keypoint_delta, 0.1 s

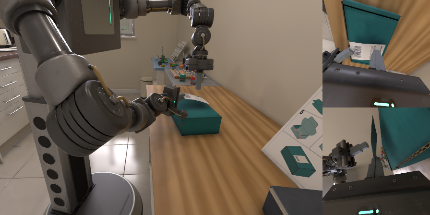R 99 244 718, 57 7 82, -9 100 -2, 0. L 175 215 768, 3 98 -21, 98 1 18, 0. Base. Camera 366, 2 39 92, 100 -5 0

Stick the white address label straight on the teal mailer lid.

R498509499500518499498509499 L508517483500501501500501501 B500500500
